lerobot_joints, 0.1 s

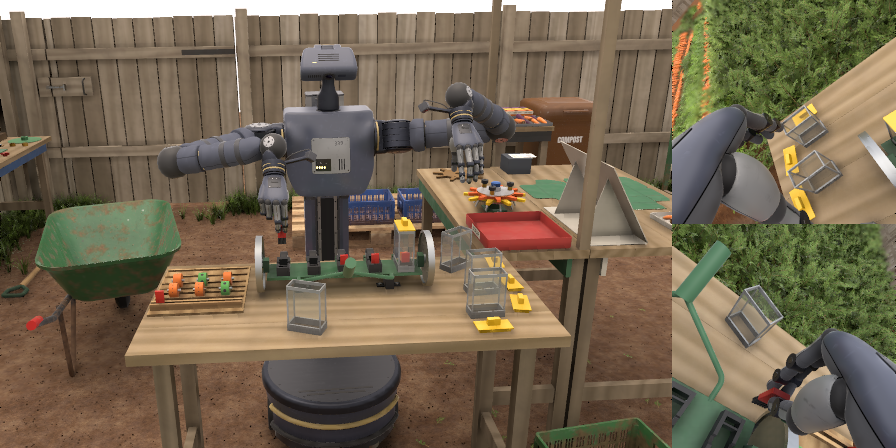R joints 87 51 -76 123 59 -89 71, 508 -171 197, 0 0 -100, 100 -3 0, 2, tips 15 36 124, 24 53 126, 6 55 125, -10 43 56, -22 42 51. L joints 109 75 -78 120 84 -87 42, 466 321 315, 0 1 -100, -100 4 0, 96, tips 15 12 123, 21 -106 124, 4 -106 125, -13 -107 122, -28 -104 102. Torso joints 649. Base. Camera 2091 -179 750, -94 9 -33, 10 99 -1
{"right_j1.pos": 86.7, "right_j2.pos": 50.6, "right_j3.pos": -76.2, "right_j4.pos": 123.3, "right_j5.pos": 58.9, "right_j6.pos": -89.4, "right_j7.pos": 71.4, "right_grip.pos": 2, "right_thumb_x.pos": 15.2, "right_thumb_y.pos": 36.3, "right_thumb_z.pos": 124.0, "right_index_x.pos": 24.3, "right_index_y.pos": 52.7, "right_index_z.pos": 126.1, "right_middle_x.pos": 6.4, "right_middle_y.pos": 54.6, "right_middle_z.pos": 125.2, "right_ring_x.pos": -10.0, "right_ring_y.pos": 42.8, "right_ring_z.pos": 56.1, "right_little_x.pos": -21.9, "right_little_y.pos": 42.0, "right_little_z.pos": 51.3, "left_j1.pos": 109.4, "left_j2.pos": 75.4, "left_j3.pos": -78.0, "left_j4.pos": 119.9, "left_j5.pos": 84.4, "left_j6.pos": -87.1, "left_j7.pos": 42.3, "left_grip.pos": 100, "left_thumb_x.pos": 15.1, "left_thumb_y.pos": 12.0, "left_thumb_z.pos": 123.1, "left_index_x.pos": 21.1, "left_index_y.pos": -105.7, "left_index_z.pos": 124.2, "left_middle_x.pos": 4.0, "left_middle_y.pos": -106.2, "left_middle_z.pos": 125.3, "left_ring_x.pos": -12.5, "left_ring_y.pos": -106.9, "left_ring_z.pos": 121.5, "left_little_x.pos": -28.1, "left_little_y.pos": -104.4, "left_little_z.pos": 102.2, "t1.pos": 649.2, "forward.pos": 0.0, "left.pos": 0.0, "turn_left.pos": 0.0}

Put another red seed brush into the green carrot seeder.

{"right_j1.pos": 84.9, "right_j2.pos": 43.5, "right_j3.pos": -79.7, "right_j4.pos": 123.8, "right_j5.pos": 54.3, "right_j6.pos": -91.2, "right_j7.pos": 78.8, "right_grip.pos": 0, "right_thumb_x.pos": 18.7, "right_thumb_y.pos": 49.3, "right_thumb_z.pos": 119.9, "right_index_x.pos": 22.5, "right_index_y.pos": 44.7, "right_index_z.pos": 122.9, "right_middle_x.pos": 5.8, "right_middle_y.pos": 48.8, "right_middle_z.pos": 122.7, "right_ring_x.pos": -10.1, "right_ring_y.pos": 43.3, "right_ring_z.pos": 56.0, "right_little_x.pos": -21.2, "right_little_y.pos": 41.1, "right_little_z.pos": 51.9, "left_j1.pos": 109.0, "left_j2.pos": 75.8, "left_j3.pos": -78.3, "left_j4.pos": 120.3, "left_j5.pos": 84.1, "left_j6.pos": -86.6, "left_j7.pos": 42.4, "left_grip.pos": 100, "left_thumb_x.pos": 15.1, "left_thumb_y.pos": 12.0, "left_thumb_z.pos": 123.1, "left_index_x.pos": 21.1, "left_index_y.pos": -105.7, "left_index_z.pos": 124.2, "left_middle_x.pos": 4.0, "left_middle_y.pos": -106.2, "left_middle_z.pos": 125.3, "left_ring_x.pos": -12.5, "left_ring_y.pos": -106.9, "left_ring_z.pos": 121.5, "left_little_x.pos": -28.1, "left_little_y.pos": -104.4, "left_little_z.pos": 102.2, "t1.pos": 653.2, "forward.pos": 0.0, "left.pos": 0.0, "turn_left.pos": 0.0}
